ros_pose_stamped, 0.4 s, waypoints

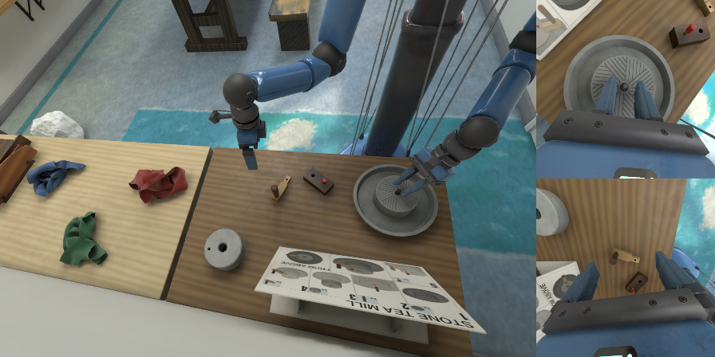R 466 -433 218, 7 -4 -100, -96 -28 -6, 94. L 424 7 110, 37 -46 -80, -77 -63 0, 32. Base. Camera 826 -167 830, -40 -28 -87, -31 94 -16
right_pose: {position: {x: 0.4659, y: -0.4329, z: 0.2184}, orientation: {x: -0.799, y: 0.600, z: -0.042, w: 0.005}}
right_gripper: {position: 0.0940}
left_pose: {position: {x: 0.4245, y: 0.0066, z: 0.1102}, orientation: {x: 0.859, y: -0.407, z: 0.282, w: 0.135}}
left_gripper: {position: 0.0315}
base: {forward: 0.0000, left: 0.0000, turn_left: 0.000}

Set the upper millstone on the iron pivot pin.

right_pose: {position: {x: 0.4656, y: -0.4328, z: 0.2185}, orientation: {x: -0.799, y: 0.600, z: -0.042, w: 0.005}}
left_pose: {position: {x: 0.4282, y: -0.0089, z: 0.1460}, orientation: {x: 0.852, y: -0.430, z: 0.268, w: 0.135}}
left_gripper: {position: 0.0940}
